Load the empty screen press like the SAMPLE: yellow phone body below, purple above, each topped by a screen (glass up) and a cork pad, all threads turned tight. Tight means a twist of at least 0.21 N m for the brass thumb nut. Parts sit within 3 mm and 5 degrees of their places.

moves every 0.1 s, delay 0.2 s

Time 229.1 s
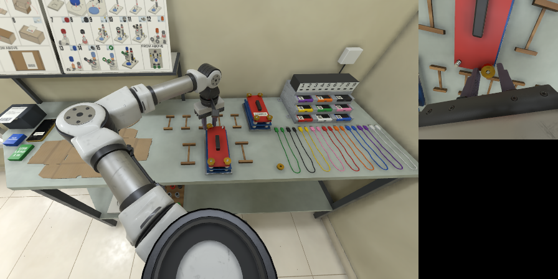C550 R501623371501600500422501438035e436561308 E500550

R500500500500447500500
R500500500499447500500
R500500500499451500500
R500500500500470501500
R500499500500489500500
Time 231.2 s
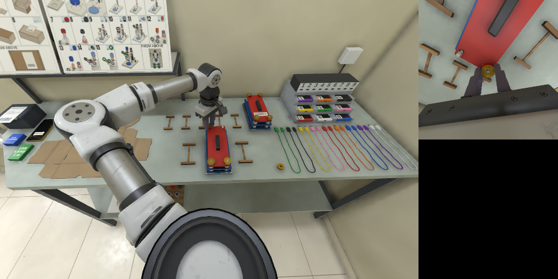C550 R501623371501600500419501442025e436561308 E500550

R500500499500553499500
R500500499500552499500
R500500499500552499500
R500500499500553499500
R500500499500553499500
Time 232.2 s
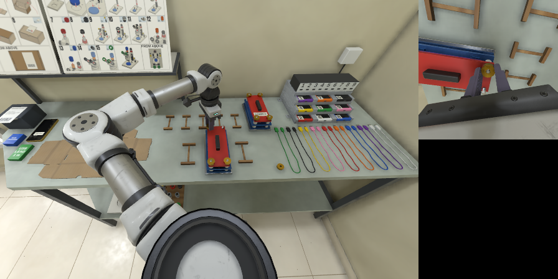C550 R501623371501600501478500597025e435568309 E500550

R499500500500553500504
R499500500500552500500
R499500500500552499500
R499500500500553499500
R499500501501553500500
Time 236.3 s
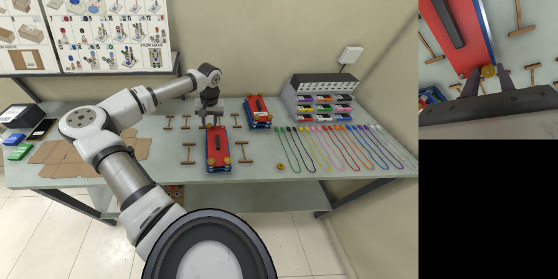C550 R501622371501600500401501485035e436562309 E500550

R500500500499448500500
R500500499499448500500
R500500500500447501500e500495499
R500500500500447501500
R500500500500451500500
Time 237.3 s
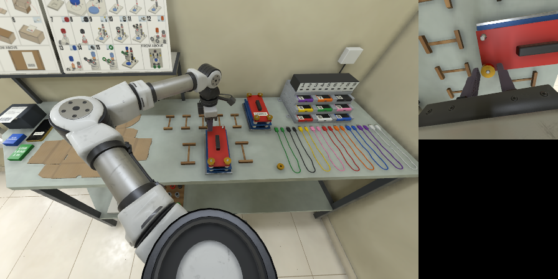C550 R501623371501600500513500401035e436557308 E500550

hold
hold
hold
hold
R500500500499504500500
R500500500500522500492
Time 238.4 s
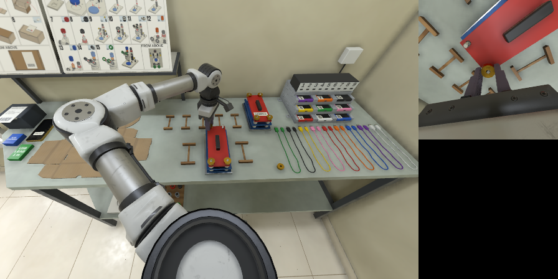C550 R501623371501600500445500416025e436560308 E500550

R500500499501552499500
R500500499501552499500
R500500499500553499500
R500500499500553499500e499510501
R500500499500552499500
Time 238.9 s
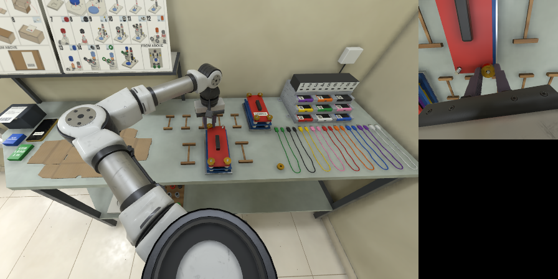C550 R501623371501600500400501499025e435564309 E500550

R500500499500552499500
R500500499500552499500
R500500500500552500500
R499500500500553500500
R499500500500553499504
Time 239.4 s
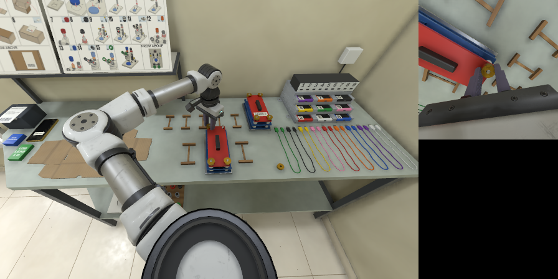C550 R501623371501600500443500582025e435567309 E500550

R499500500500552499500
R500500500500552500500e500508501
R500500500500552500500
R500500500500553500500
R499500500500553500500
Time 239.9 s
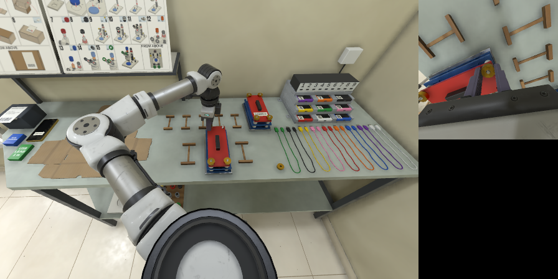C550 R501623371501600500537500593025e435571309 E500550

R499500500501552499500
R500500500501552499500
R500500500500552500500
R500500500500553500500
R500500500500553500500
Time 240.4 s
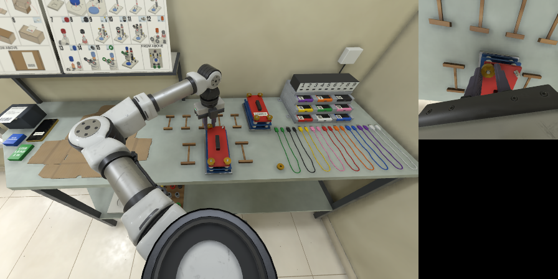C550 R501623371501600500598499522025e435572309 E500550

R500500500500552499500
R500500500500549499510e500505500
R500500500501531499500
R500499500500512500500
R500499500500503500500
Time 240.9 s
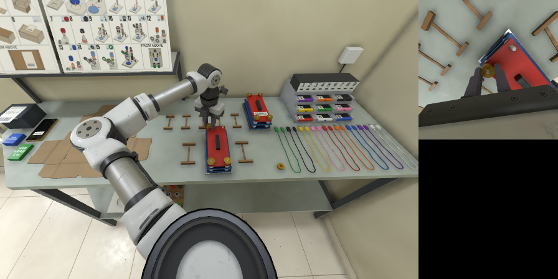C550 R501622371501600500580499441025e435573309 E500550

hold
hold
hold
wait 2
R500501500500478500500
R500501500500456500500
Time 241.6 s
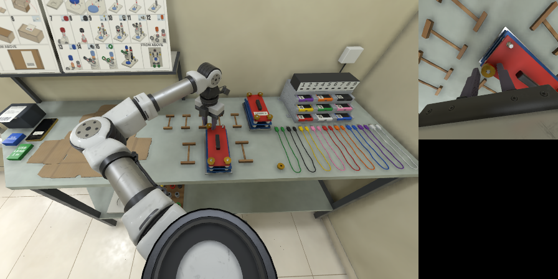C550 R501622371501600500579499439035e435573309 E500550

R500500500500448500500
R500499500499448500500e501498501
R500500500499448500500
R500500500500448500500
R500500500500447501500
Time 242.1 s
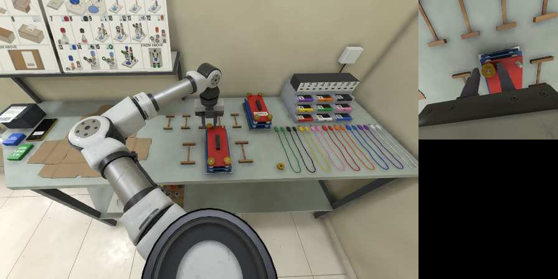C550 R501623371501600500597499524035e435572309 E500550

R500500500499447501500
R500500500499448500500e500499500
R500500500500448500500
R500500500500447500500
R500500500500447500500
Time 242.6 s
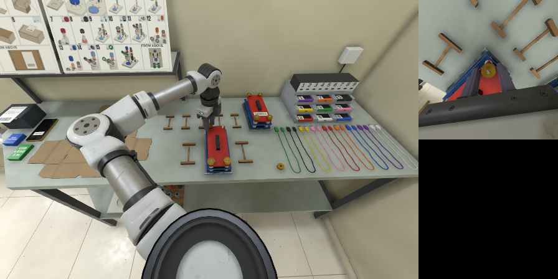C550 R501623371501600500534500594035e435570309 E500550

R500500500500448501500
R500500500500448501500
R500500500500448500500e500500500
R500500500500447500500
R500500500500447500500
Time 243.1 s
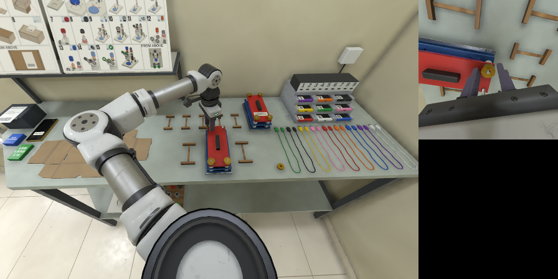C550 R501623371501600500441500581035e435568309 E500550

R500500500500448500500
R500500500500448500500
R500500500499448500500
R500500500499448500500
R500500500500447501500
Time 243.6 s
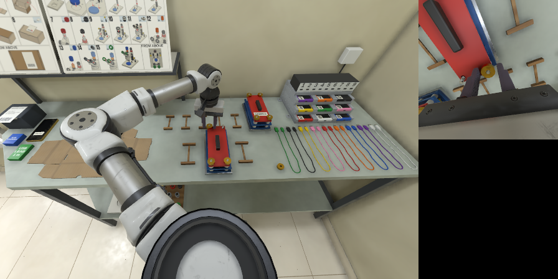C550 R501623371501600500400501496035e435565309 E500550

R500500500500447501500
R500500500500448500500
R500500500500448500500
R500500500499447500500e501496500
R500500500499447500500
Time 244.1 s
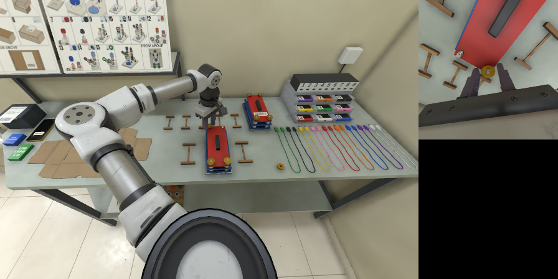C550 R501623371501600500448501414035e436560308 E500550

R500500500500451501500
R500500500500470501500
R500500500500489500500
hold
R500500500500500500485
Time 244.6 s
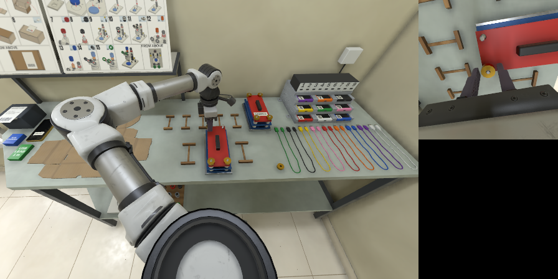C550 R501623371501600500513500401035e436558308 E500550

hold
hold
hold
hold
hold
R500500500500504500500
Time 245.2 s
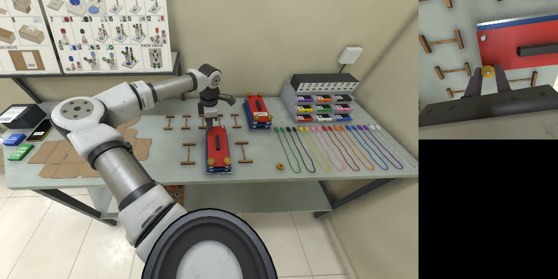C550 R501623371501600500513500401026e436558308 E500550

R500500500500522500492
R500500500500541499500
R500500500500551499500
R500500500500552499500
R500500500501552500500
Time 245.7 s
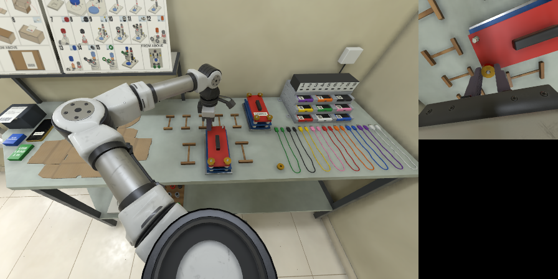C550 R501623371501600500472500404025e436560308 E500550

R500500500501552499500
R500500500500553499500e498510500
R500500500500553499500
R500500500500552499500
R500500500500552499500
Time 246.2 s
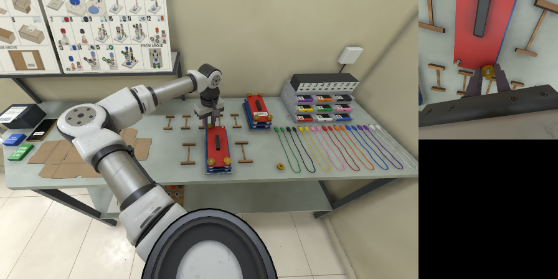C550 R501623371501600500405501470025e436564309 E500550

R500500500501552499504
R500500500501552499500
R500500500500553499500
R500499500500553500500
R500499500500552499500
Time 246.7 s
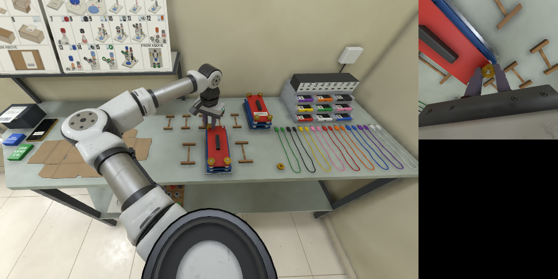C550 R501623371501600500422500562025e435567309 E500550

R500499500500552499500
R500499500500552500500e500507501
R500499500500553500500
R500499500500553500500
R500499500500552499500
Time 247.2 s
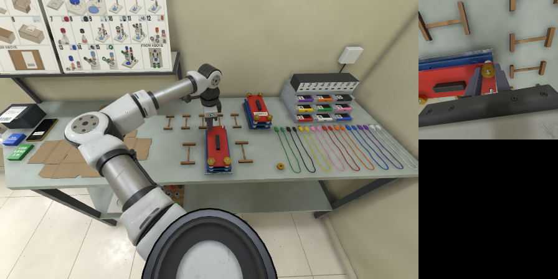C550 R501623371501600500508500600025e435570309 E500550

R500500500500552499500
R500500500501552499500
R500499500501553499500
R500499500501553500500
R500500500501552500500
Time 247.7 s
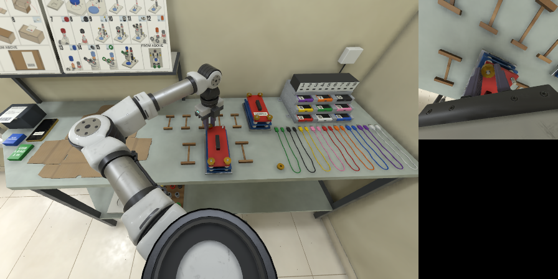C550 R501623371501600500587499549026e435572309 E500550

R500500500500552500500
R500500500500552500500
R500500500500549499510e500506500
R500500500500532499500
R500499500500513500500
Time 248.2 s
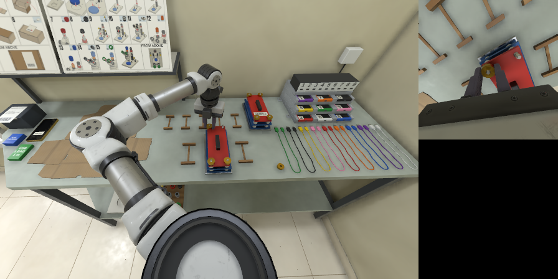C550 R501623371501600500590499456025e435573309 E500550

hold
hold
hold
hold
hold
R500501500500478500500
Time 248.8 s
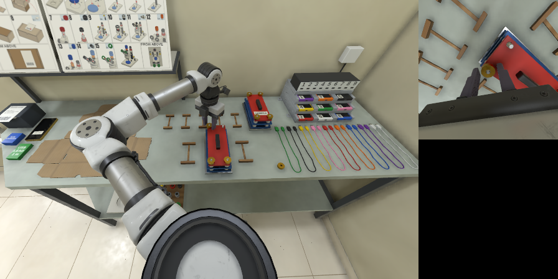C550 R501622371501600500579499439035e435572309 E500550

R500501500500456500500
R500500500500448500500
R500499500500448500500
R500500500500448500500
R500500500499447500500
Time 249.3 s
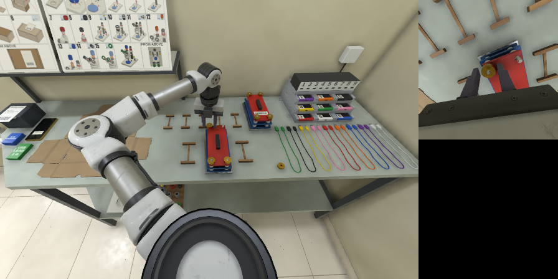C550 R501622371501600501600499505035e435571309 E500550

R500500500499447500500
R500500500500448501500
R500500500500448501500e500499500
R500500500500448500500
R500500500500447500500
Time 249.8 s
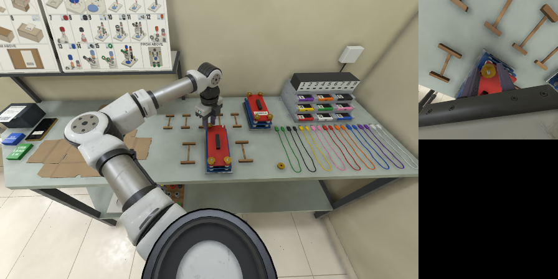C550 R501622371500600500552499586035e435568309 E500550

R500500500500447500500
R500500500500448500500
R500500500499448500500
R500500500500447500500
R500500500500447501500
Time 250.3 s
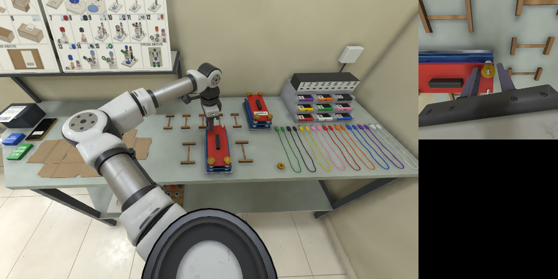C550 R501622371501600500457500590035e435566309 E500550

R500500500499448501500
R500500500500448500500
R500500500500448500500
R500500500500448500500
R500500500500447500500
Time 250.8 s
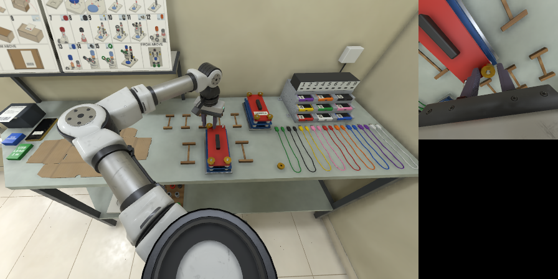C550 R501622371501600500401501515035e436562308 E500550

R500500500500447501500e501496500
R500500500499448501500
R500500500500451500500
R499500500500469500500
R500500500500489500500
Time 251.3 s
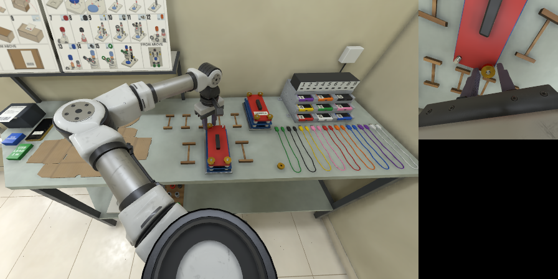C550 R501622371501600500431501427035e436558308 E500550

hold
R500500500500500500480
hold
hold
hold
hold
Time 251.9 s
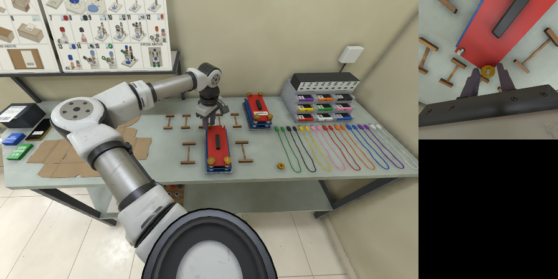C550 R501622371501600500439501421035e436558308 E500550

hold
R500500499500504500500
R500500499500523500500
R500500499500542500500
R500500499500551500500
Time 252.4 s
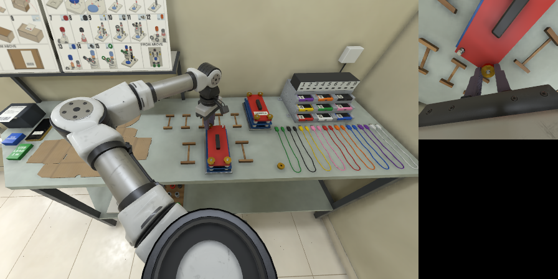C550 R501622371501600500434501425025e436558308 E500550

R500500499500554500500
R500500499500554499500
R500500499500554499500
R500500499500554499500
R500500499500554499500
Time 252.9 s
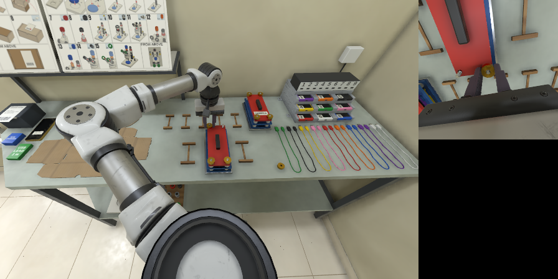C550 R501622371501600500400501509025e436562309 E500550

R500500499500554499500
R499500499500553499500
R499500499500553499500
R499500500500554499500
R499500500500554500500
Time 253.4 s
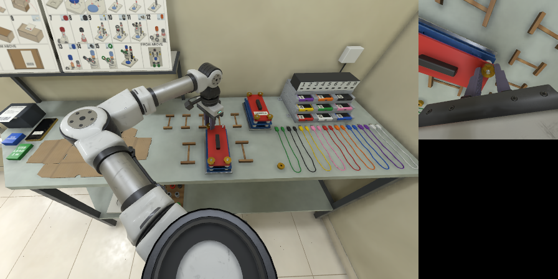C550 R501622371501600500453500588025e435565309 E500550

R499500500500554500500e500508501
R499500500500554500500
R499500500500553500500
R499500500500553499500
R499500500500551499500
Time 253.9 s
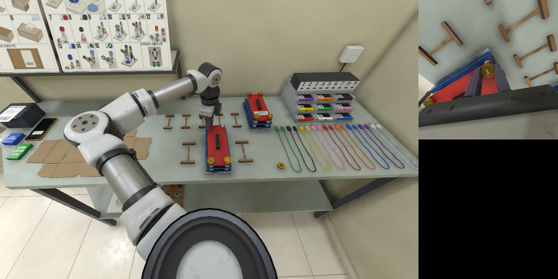C550 R501622371501600500550500587025e435568309 E500550

R500500500501541499500
R500500501501530500500
R500500501500524500500
R500500501500522500500
R500500500500514500500
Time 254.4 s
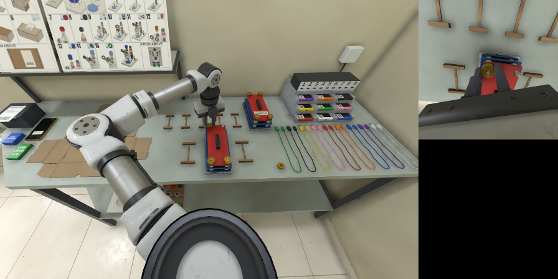C550 R501622371501600500596499529025e435570309 E500550

hold
hold
R500500500501501500510
R500500500501501500509
R500500500500501500500
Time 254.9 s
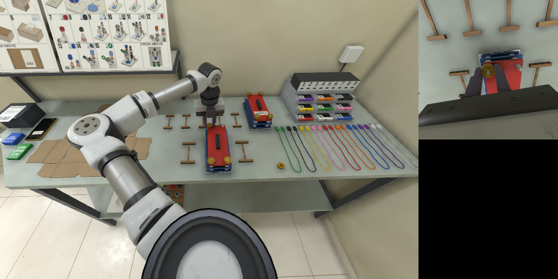C550 R501622371501600500599499514025e435570309 E500550

hold
hold
hold
R500498500
R501488500
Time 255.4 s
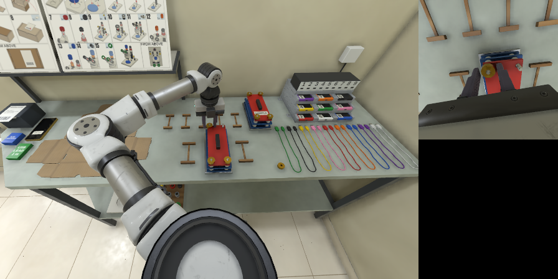C550 R501622371501600500599499513034e435570309 E500550

R504479498500497500506
R518482490500488500500
R534491481500478500500
R543500476500473500500
R545506475500471500500e518498516
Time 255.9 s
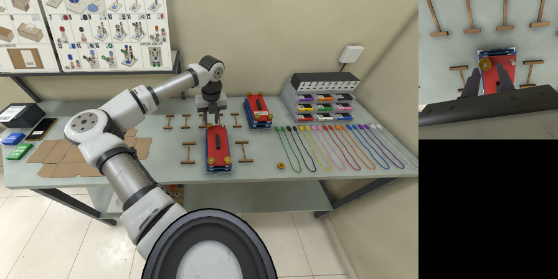C550 R506615368501600500597499525035e438566311 E500550

R545509475500470500500e521500518
R546510474500470500500
R546510474500470500500
R545511475500470500500
R545512475500470500500
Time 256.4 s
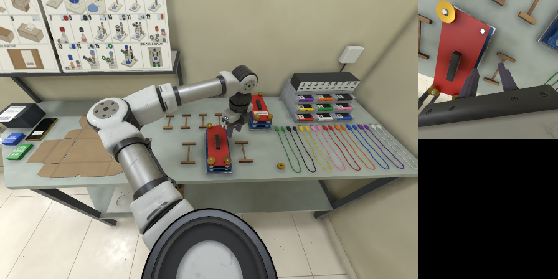C550 R531619354500600501570499572040e449564320 E500550

R545513475500470500500
R545512475500470500500
R544512475500470500500
R543512475500471500500
R541511477500473500500
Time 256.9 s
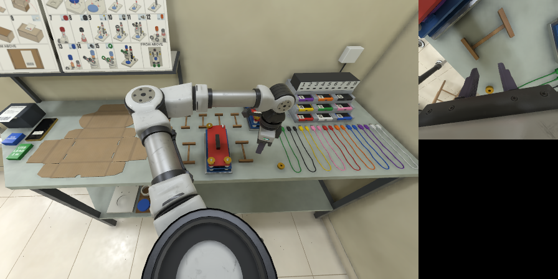C550 R556626341499600500521500598040e469563330 E500550

R532509482500478499500
R522506488500484499500
R511503494500492500500
hold
hold
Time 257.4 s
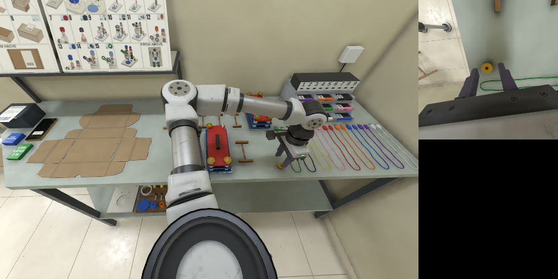C550 R573631331500600500481500598040e484563335 E500550

hold
hold
R502510500
R503519499500500499500
R503521499
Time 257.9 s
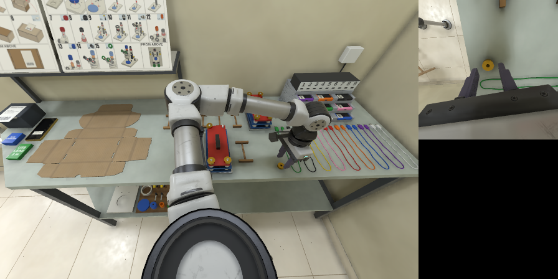C550 R573631331500600500481500598040e484564335 E500550

R501517500
R500509500
R500503500
hold
R500500500500500500477
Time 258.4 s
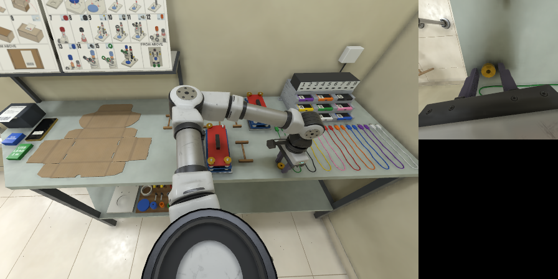C550 R574640330500600500481500598040e485568335 E500550

hold
hold
hold
hold
hold
hold
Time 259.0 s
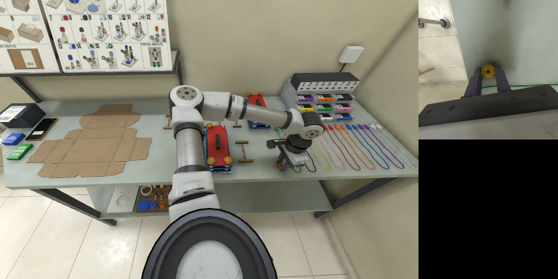C550 R574640330500600500481500598025e485568335 E500550

hold
R494492504500493500500
R488484509500484500500
R478482515500471500500
R470485521500459500500e470492491
R465486525501453500500
R464486525500452501500
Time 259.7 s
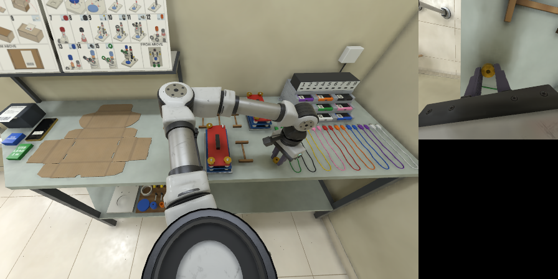C550 R565633337501600500443500582025e475564333 E500550

R464485525500452501500
R464485526500451500500
R464486526500451500500
R464486525500452500500
R464485525501452501500
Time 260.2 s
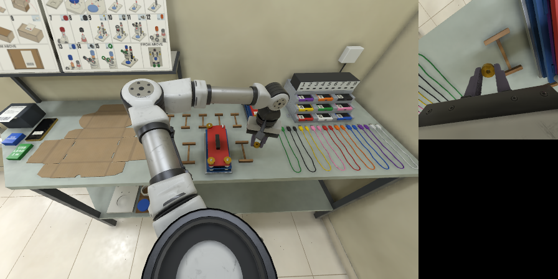C550 R546625351501600500400501505025e459557325 E500550

R464485526501451501500
R464486525500452500500e484490486
R464486525500452500500
R466486524500454500500
R470489521500459501500
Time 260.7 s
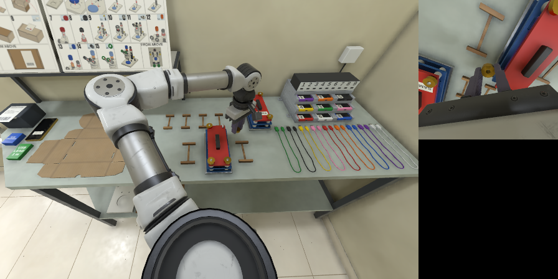C550 R526617365501600501435501424025e449550317 E500550

R479497515500471501500
R488504509500484500500
R495505504500493500500
hold
R500500500
